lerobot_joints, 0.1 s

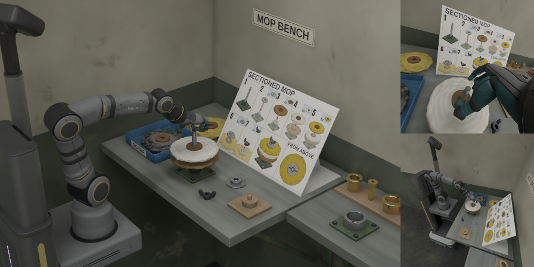R joints -13 -23 -19 123 -4 36 33, 440 -20 156, 22 38 -90, 87 -50 0, 36, tips 13 5 96, 13 73 97, 5 36 58. Torso joints 409. Base. Camera -678 -1549 1180, 53 70 -48, 79 -61 -2
{"j1.pos": -13.1, "j2.pos": -23.3, "j3.pos": -19.0, "j4.pos": 122.7, "j5.pos": -3.6, "j6.pos": 35.6, "j7.pos": 33.2, "grip.pos": 45, "thumb_x.pos": 12.6, "thumb_y.pos": 5.5, "thumb_z.pos": 95.7, "index_x.pos": 13.0, "index_y.pos": 72.6, "index_z.pos": 96.6, "middle_x.pos": 5.3, "middle_y.pos": 35.6, "middle_z.pos": 58.1, "t1.pos": 408.7, "forward.pos": 0.0, "left.pos": 0.0, "turn_left.pos": 0.0}

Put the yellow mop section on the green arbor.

{"j1.pos": -13.5, "j2.pos": -18.4, "j3.pos": -16.1, "j4.pos": 117.1, "j5.pos": -3.6, "j6.pos": 36.6, "j7.pos": 36.7, "grip.pos": 46, "thumb_x.pos": 12.7, "thumb_y.pos": 4.9, "thumb_z.pos": 96.1, "index_x.pos": 12.5, "index_y.pos": 73.8, "index_z.pos": 96.1, "middle_x.pos": 5.2, "middle_y.pos": 36.6, "middle_z.pos": 62.1, "t1.pos": 408.7, "forward.pos": 0.1, "left.pos": 0.1, "turn_left.pos": 0.0}
